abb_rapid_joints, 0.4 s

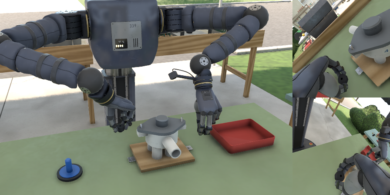R joints 88 44 -102 103 121 -60 -69, 433 -101 83, 0 0 -100, -44 90 0, 20, tips 14 29 124, 23 65 125, 6 64 125, -10 43 56, -22 42 51. L joints 101 49 -123 123 41 -57 87, 494 169 64, -1 0 -100, -99 13 1, 20, tips 15 -28 124, 24 -62 125, 7 -63 125, -10 -43 55, -22 -42 50. Torso joints 698. Base. Camera 1221 -242 558, -87 26 -42, 28 96 0
T_ROB_R: MoveAbsJ [88.3,43.8,-101.7,102.9,120.8,-60.1,-69.3], vmax, fine, tool0;
T_ROB_R: g_MoveTo 20.3;
T_ROB_R: Set_thumb [13.7,29.0,124.0];
T_ROB_R: Set_index [23.4,64.6,124.9];
T_ROB_R: Set_middle [5.5,64.1,125.1];
T_ROB_R: Set_ring [-9.9,43.2,55.6];
T_ROB_R: Set_little [-21.9,42.1,50.6];
T_ROB_L: MoveAbsJ [100.9,48.6,-123.0,123.3,41.2,-56.9,87.3], vmax, fine, tool0;
T_ROB_L: g_MoveTo 20.2;
T_ROB_L: Set_thumb [14.8,-27.7,123.7];
T_ROB_L: Set_index [24.4,-62.4,125.4];
T_ROB_L: Set_middle [6.8,-63.4,124.9];
T_ROB_L: Set_ring [-10.3,-43.1,55.3];
T_ROB_L: Set_little [-22.3,-41.6,50.4];
Set_torso [697.6];
Set_base [0.0,0.0,0.0];

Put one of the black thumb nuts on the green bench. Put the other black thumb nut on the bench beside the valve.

T_ROB_R: MoveAbsJ [84.1,49.7,-105.3,109.8,111.0,-47.6,-57.0], vmax, fine, tool0;
T_ROB_R: g_MoveTo 5.9;
T_ROB_R: Set_thumb [15.6,53.8,115.2];
T_ROB_R: Set_index [21.7,53.1,121.1];
T_ROB_R: Set_middle [5.2,51.0,119.9];
T_ROB_R: Set_ring [-10.1,43.5,55.6];
T_ROB_R: Set_little [-21.2,41.4,51.2];
T_ROB_L: MoveAbsJ [95.5,50.1,-125.3,119.9,33.6,-49.2,84.3], vmax, fine, tool0;
T_ROB_L: g_MoveTo 5.4;
T_ROB_L: Set_thumb [16.5,-53.6,114.0];
T_ROB_L: Set_index [21.9,-50.3,121.2];
T_ROB_L: Set_middle [5.8,-49.7,118.7];
T_ROB_L: Set_ring [-10.4,-43.4,55.1];
T_ROB_L: Set_little [-22.0,-41.6,50.3];
Set_torso [699.2];
Set_base [-0.2,0.0,0.0];
